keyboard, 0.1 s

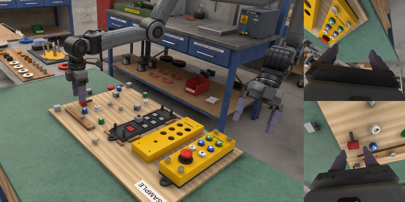R -277 503 971, -1 100 -1, 58 0 -82, 52. L 327 418 671, -31 85 -43, 95 24 -21, 94. Base. Camera 565, 2 47 88, 100 -5 0

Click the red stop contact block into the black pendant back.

R> f5
